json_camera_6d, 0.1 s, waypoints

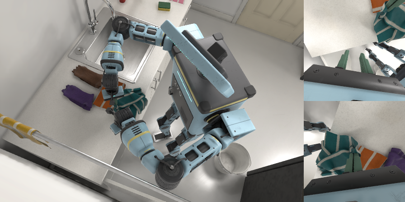R -216 10 1284, -4 54 84, -95 24 -20, 2. L -162 146 1149, -20 36 91, 76 -53 37, 33. Base. Camera 2173, 7 -43 -90
{"right": {"position": [-0.216, 0.010, 1.284], "rotation": [0.307, 0.809, -0.502, -0.951, 0.238, -0.199], "gripper": 0.002}, "left": {"position": [-0.162, 0.146, 1.149], "rotation": [-0.615, -0.769, 0.174, 0.764, -0.526, 0.373], "gripper": 0.033}, "base": [0.000, 0.000, 0.000]}

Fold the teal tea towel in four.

{"right": {"position": [-0.228, 0.007, 1.286], "rotation": [0.556, 0.694, -0.457, -0.831, 0.467, -0.302], "gripper": 0.000}, "left": {"position": [-0.155, 0.129, 1.169], "rotation": [-0.705, -0.697, 0.131, 0.682, -0.616, 0.394], "gripper": 0.033}, "base": [0.000, 0.000, 0.000]}
